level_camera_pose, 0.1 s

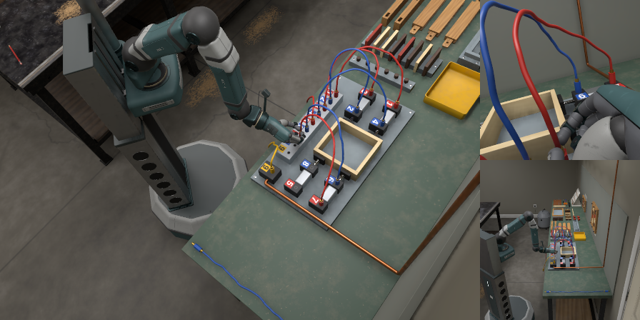R 24 1188 740, 78 58 24, 34 -7 -94, 0, tips 17 35 107, 19 56 109, 6 44 74. Base. Camera 2100, -14 87 48, 99 16 0
R506797435578558524534493406000t500500500i500500500m500500500 B500500500

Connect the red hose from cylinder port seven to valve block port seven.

R506797435578558524533493406000t500501498i500497498
